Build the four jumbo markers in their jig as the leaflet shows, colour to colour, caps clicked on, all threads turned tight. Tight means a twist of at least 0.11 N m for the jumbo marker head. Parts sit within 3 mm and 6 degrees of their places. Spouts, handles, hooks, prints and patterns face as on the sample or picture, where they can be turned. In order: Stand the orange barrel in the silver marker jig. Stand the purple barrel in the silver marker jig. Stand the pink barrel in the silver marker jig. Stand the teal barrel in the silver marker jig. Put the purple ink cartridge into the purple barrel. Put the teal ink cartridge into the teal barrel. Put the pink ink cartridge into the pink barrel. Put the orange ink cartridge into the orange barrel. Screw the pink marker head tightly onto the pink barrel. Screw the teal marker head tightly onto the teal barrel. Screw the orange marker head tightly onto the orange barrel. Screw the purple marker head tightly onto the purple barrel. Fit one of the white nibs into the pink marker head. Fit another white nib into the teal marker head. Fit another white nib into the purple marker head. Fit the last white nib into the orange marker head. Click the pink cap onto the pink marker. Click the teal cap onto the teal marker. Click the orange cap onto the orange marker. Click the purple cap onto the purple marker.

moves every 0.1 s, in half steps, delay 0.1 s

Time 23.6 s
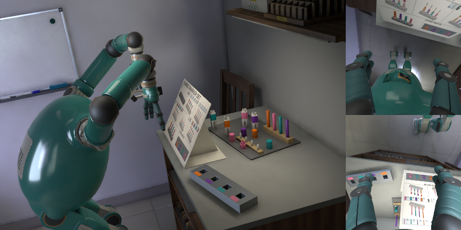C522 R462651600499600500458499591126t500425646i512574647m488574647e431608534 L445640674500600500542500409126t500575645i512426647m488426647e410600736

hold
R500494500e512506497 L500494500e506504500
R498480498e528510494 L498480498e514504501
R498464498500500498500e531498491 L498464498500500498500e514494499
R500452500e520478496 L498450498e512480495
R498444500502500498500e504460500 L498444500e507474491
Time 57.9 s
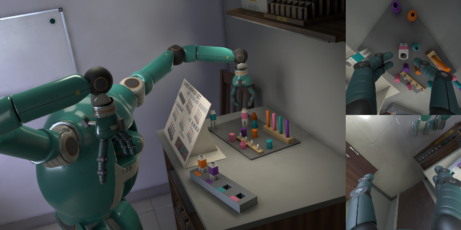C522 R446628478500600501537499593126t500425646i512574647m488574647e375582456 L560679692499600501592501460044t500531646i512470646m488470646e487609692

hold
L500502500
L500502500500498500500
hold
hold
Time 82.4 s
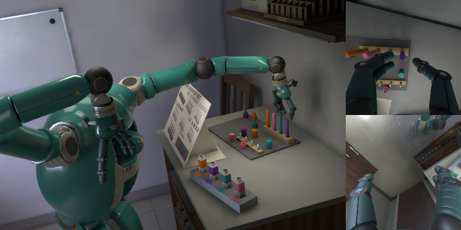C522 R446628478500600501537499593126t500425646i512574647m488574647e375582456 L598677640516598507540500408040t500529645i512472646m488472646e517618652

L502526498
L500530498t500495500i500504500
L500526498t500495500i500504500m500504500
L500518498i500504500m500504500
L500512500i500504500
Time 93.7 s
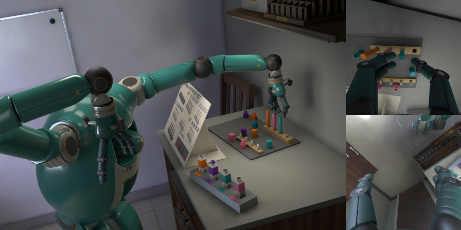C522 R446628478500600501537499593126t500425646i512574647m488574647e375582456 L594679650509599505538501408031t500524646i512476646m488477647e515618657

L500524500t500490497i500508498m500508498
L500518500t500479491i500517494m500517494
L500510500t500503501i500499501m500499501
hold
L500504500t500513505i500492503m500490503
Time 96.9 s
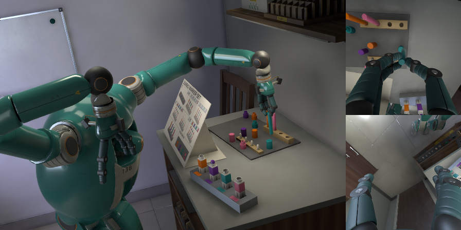C522 R446628478500600501537499593126t500425646i512574647m488574647e375582456 L576667626510599505538501408005t500511645i512490646m488489646e510609665

L435478414
L435478414
L435478414
L435478414
L436478412
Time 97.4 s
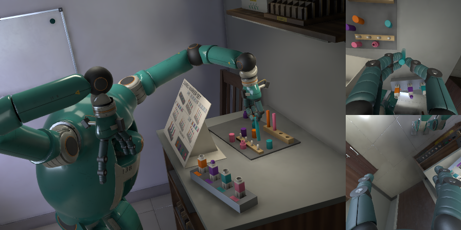C522 R446628478500600501537499593126t500425646i512574647m488574647e375582456 L559661603510599505539501408005t500511645i512490646m488489646e510605661

L437478414e513480452
L437478414
L435478414
L435480414
L435478414
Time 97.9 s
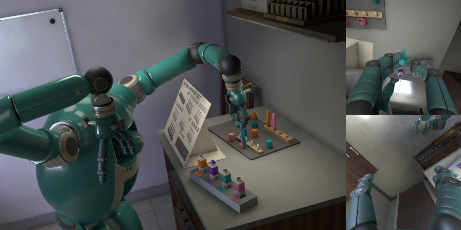C522 R446628478500600501537499593126t500425646i512574647m488574647e375582456 L542655579510599505538501408005t500511645i512490646m488489646e514600648

L435480414
L437486416e502482427
L445494426e498484434
L456500439
L472510461
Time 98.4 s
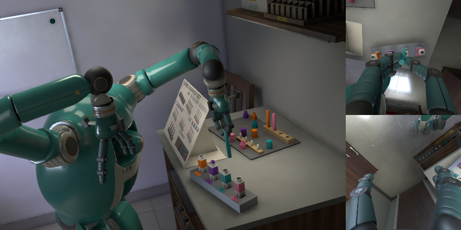C522 R446628478500600501537499593126t500425646i512574647m488574647e375581456 L526651557510599505538501408005t500511645i512490646m488489646e515596630

L486516480
L495514493
L498508500
L500506502
hold
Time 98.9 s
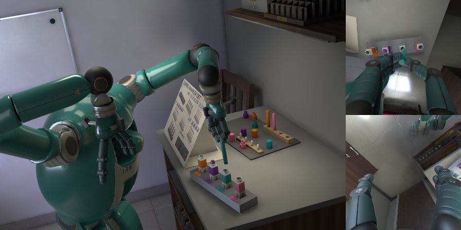C522 R446628478500600501537499593126t500425646i512574647m488574647e375581456 L523654553510599505538500408005t500511645i512490646m488489646e515597624

hold
hold
L502510500502500502500
L504520501503500507500
L504526501502500509500
L502524500503500507500
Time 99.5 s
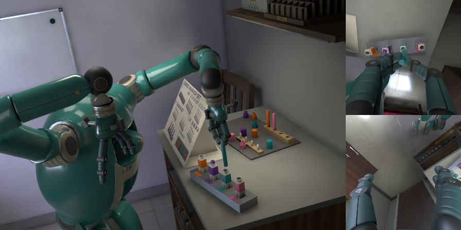C522 R446628478500600501537499593126t500425646i512574647m488574647e375581456 L523657554507600506538503408005t500511645i512490646m488489646e516598624

L500522500
L500520500
L500520500
L500526500
L500544500
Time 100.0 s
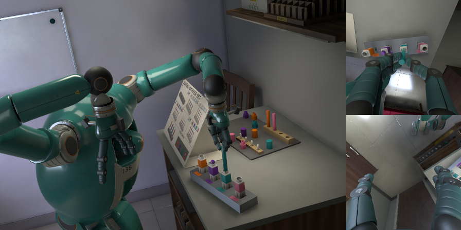C522 R446628478500600501537499593126t500425646i512574647m488574647e375581456 L523663554505600507538504408005t500511645i512490646m488489646e517602623

L500558502
L500566500
L500564500
L500554500
L500538500
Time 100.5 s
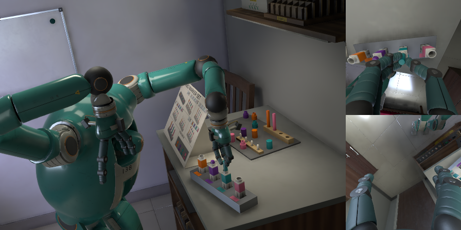C522 R446628478500600501537499593126t500425646i512574647m488574647e375581456 L523679554505600507538505408005t500511645i512490646m488489646e518609623

L500524500
L500514500
Lt500499501i500499501m500499501
Lt500499502i500497501m500498501
Lt500498502i500497501m500497502
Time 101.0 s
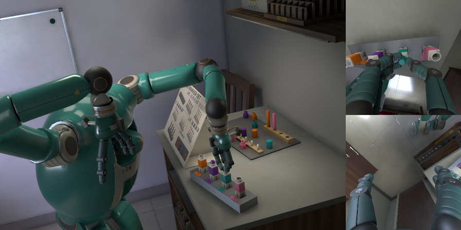C522 R446628478500600501537499593126t500425646i512574647m488574647e375581456 L523683554505600507538504408006t500512645i512489647m488489646e519612622

Lt500496501i500497500
Lt500497500i500499500
Lt500500499i500501500m500500501
L502504502t500502499i500501500m500500499
L502502502t500503499i500499500m500498500
L502496502t500504500i500497500m500496500
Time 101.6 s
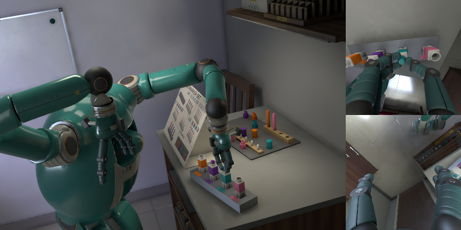C522 R446628478500600501537499593126t500425646i512574647m488574647e375581456 L523683554505600507538504408007t500512647i512487647m488489646e519612622

L503482505500498500500t500505500i500495500m500494501
L508470512500496500500t500512499i500489499m500487500
L524468538500490498500t500510499i500491499m500490500e498474538
L541472564500482498500i500494500
L553480584500478498500
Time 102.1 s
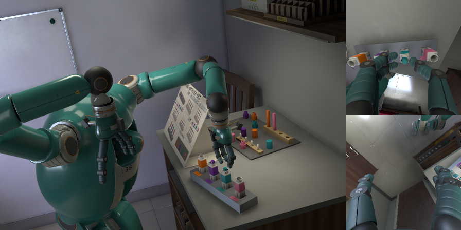C522 R446628478500600501537499593126t500425646i512574647m488574647e375582456 L526678557505600507542504409028t500523646i512478646m488478646e519609626

L558486591500478498500
L557494593500478498500t500499500
L557496593500476498500t500499500
L559496593501476496500
L561496593501476496500e480494561
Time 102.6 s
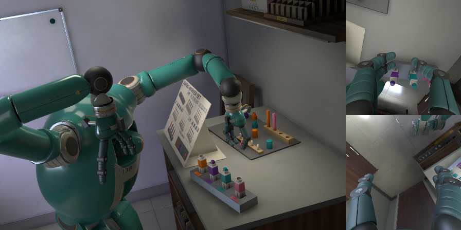C522 R446628478500600501537499593126t500425646i512574647m488574647e375582456 L540674581505600508560503420032t500525646i512476647m488476646e516608647

L559496593501478496500e480492553
L559496593500478498500
L559498593502478498500
L559496593503476497500
L559496593503476497500
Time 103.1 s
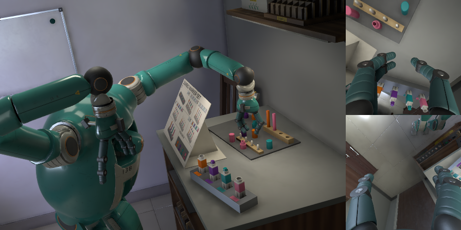C522 R446628478500600501537499593126t500425646i512574647m488574647e375582456 L556673607506599510575502434032t500525646i512476647m488476646e511607661

L557496593501476496500
L557496593501478496500
L559496593503478497500
L559498593502476498500e500502500
L560498591502476498500
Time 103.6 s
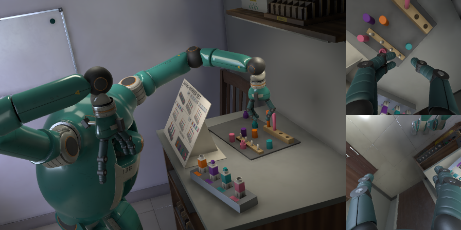C522 R446628478500600501537499593126t500425646i512574647m488574647e375582456 L572672632506599513588501453032t500525646i512476647m488476646e508609668

L560500591500478498500
L558506589502478498500
L550508579502480498500
L541514562500484498500
L526518541500490498500
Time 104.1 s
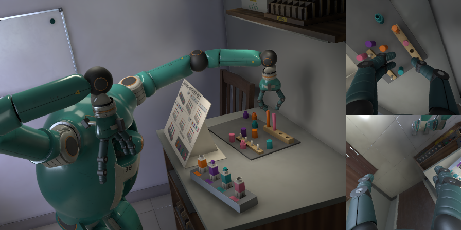C522 R446628478500600501537499593126t500425646i512574647m488574647e375582456 L586673656503599514596501472032t500525646i512476647m488476646e512613662

L512518519500494498500
L505516507
L502510500
hold
L500502498
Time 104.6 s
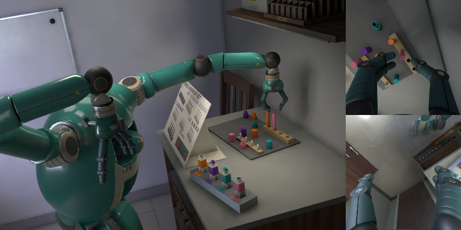C522 R446628478500600501537499593126t500425646i512574647m488574647e375582456 L590677662503599514597500477032t500525646i512476647m488476646e514617658

L500502500
hold
hold
L500512500t500496500i500505500m500503501
L500524500m500504501
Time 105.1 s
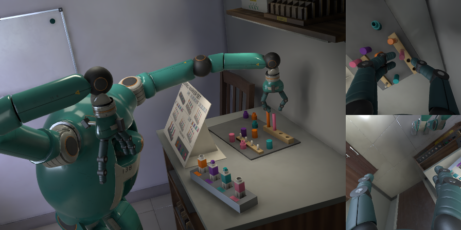C522 R446628478500600501537499593126t500425646i512574647m488574647e375582456 L590677662503599514597500477032t500525646i512476647m488476646e514617658

L500528500t500499500i500501500m500501500
L500522500t500492497i500506498m500506498
L500516500t500499500i500501500m500502500
L500510500
hold
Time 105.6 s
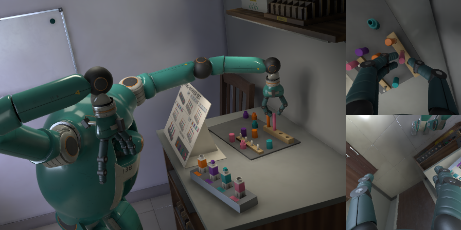C522 R446628478500600501537499593126t500425646i512574647m488574647e375582456 L590683662503599514597500477020t500518644i512482646m488481646e514620659

hold
L500500500
hold
Lt500491500i500508500m500508500
Lt500490500
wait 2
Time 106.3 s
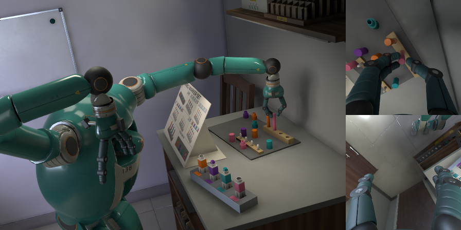C522 R446628478500600501537499593126t500425646i512574647m488574647e375582456 L590684662503599514597500477009t500513646i512487647m488486647e514620658

Lm500502499
Lt500497499i500503499m500504499
Lt500496498i500504498m500505498
Lt500495498i500505498m500506498
Lt500495497
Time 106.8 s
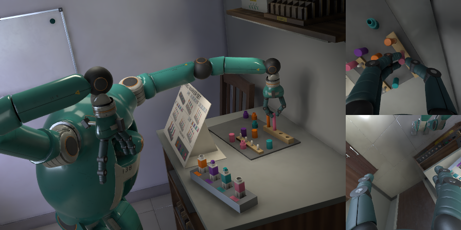C522 R446628478500600501537499593126t500425646i512574647m488574647e375582456 L590684662503599514597500477006t500511646i512489646m488488647e514620658

Lm500506497
Lt500494498
hold
hold
L500484500
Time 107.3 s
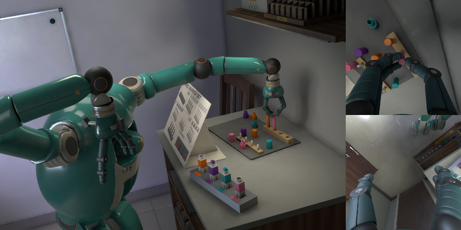C522 R446628478500600501537499593126t500425646i512574647m488574647e375582456 L590684662503599514597500477005t500511646i512489646m488489646e514620658

L499466496
L490452479500504500500
L479448456500508500500
L468454433500512500500
L461464416500514502500
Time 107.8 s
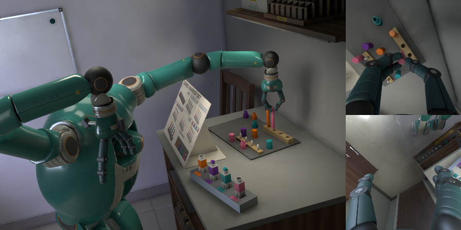C522 R446628478500600501537499593126t500425646i512574647m488574647e375582456 L587673655504599514596500473005t500511646i512489646m488489646e513614661

L457474408500514502500
L455478406500514502500e494472499
L453480406500516502500e497476493
L455480406500516500500
L457482407500514500500
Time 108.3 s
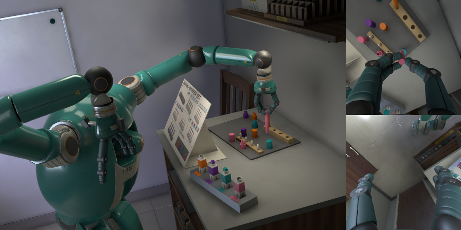C522 R446628478500600501537499593126t500425646i512574647m488574647e375582456 L575667630505599514592501460005t500511646i512489646m488489646e510607663

L456482404498514502500
L455482406498514502500
L455482406500516502500
L456482404500516500500
L455482406500514500500e511482451
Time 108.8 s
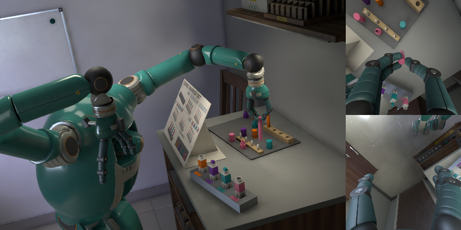C522 R446628478500600501537499593126t500425646i512574647m488574647e375582456 L564662605507599513585501447005t500511646i512489646m488489646e512604656

L455480406500514500500
L455482406500516502500
L455484406500516502500
L457480407498514500500
L455480406498514500500
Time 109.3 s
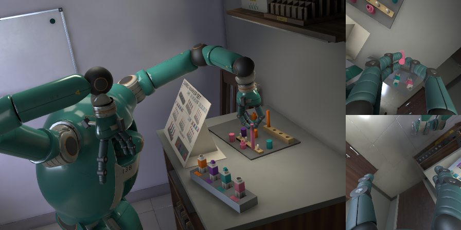C522 R446628478500600501537499593126t500425646i512574647m488574647e375581456 L552657579509599512577501436005t500511646i512489646m488489646e515601641

L455482406500516502500
L456482404500516502500
L456484404500514500500
L457488407498514500500
L458490411498514500500e485488421
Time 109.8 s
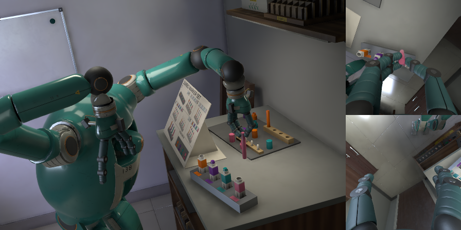C522 R446628478500600501537499593126t500425646i512574647m488574647e375581456 L540652554510599510567501426005t500511646i512489646m488489646e515599621

L464498424500512500500
L472506441500510500500
L484512464
L492514482498504500500
L497512495
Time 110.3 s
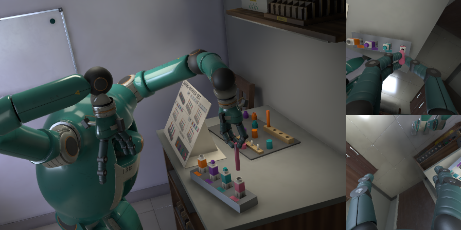C522 R446628478500600501537499593126t500425646i512574647m488574647e375582456 L533653537511599509561501421005t500511646i512489646m488489646e512598605

L498510500
hold
L502504500
hold
hold
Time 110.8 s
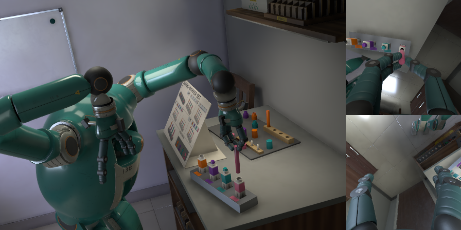C522 R446628478500600501537499593126t500425646i512574647m488574647e375582456 L533655537511599508560500420005t500511646i512489646m488489646e512599605

hold
L500510500
L500518502
L500524502
L502522502498500498500
L500520500
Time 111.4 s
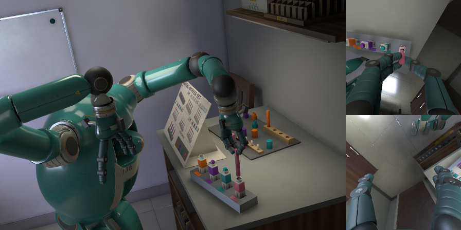C522 R446628478500600501537499593126t500425646i512574647m488574647e375582456 L533659537511599508560500420005t500511646i512489646m488489646e513601605

L500518500
L500524500
L500532500500500502500
L500544500497500505500
L502556500493500511500
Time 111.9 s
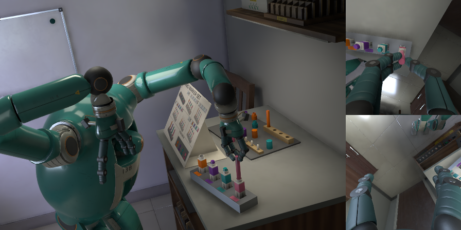C522 R446628478500600501537499593126t500425646i512574647m488574647e375582456 L533666537511599507560499420005t500511646i512489646m488489646e514604606

L504564501491500514500
L502562502491500514500
L502550502494500509500
L500536500497500505500
L500522500
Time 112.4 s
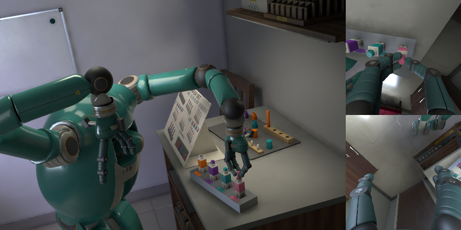C522 R446628478500600501537499593126t500425646i512574647m488574647e375582456 L533681538501600501560500420005t500511646i512489646m488489646e517614609

L500514500
hold
Lt500500499i500499501m500499502
Li500498501m500498502
L500504500m500498503
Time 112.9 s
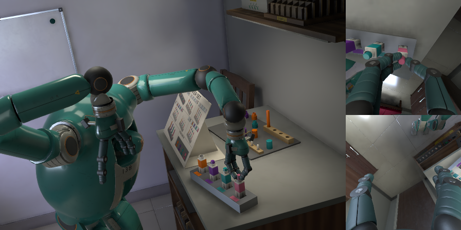C522 R446628478500600501537499593126t500425646i512574647m488574647e375582456 L533683537500600500560500420006t500512646i512489647m488489646e517616609

Lm500498502
L500504500t500499500i500501500m500499500
L500504500t500501500i500500499
L500500500t500502500i500499499m500497499
L500494502t500504500i500497500m500496500
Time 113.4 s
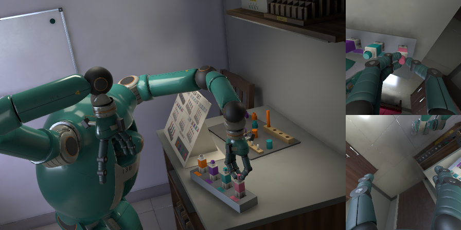C522 R446628478500600501537499593126t500425646i512574647m488574647e375582456 L533683537500600500560501420008t500513645i512488647m488489646e517616609

L501482504t500505500i500495500m500495500
L505470513500496500500t500511500i500489500m500489500
L516468540500490498500
L526474567502486498500
L534482587502484500500m500497501
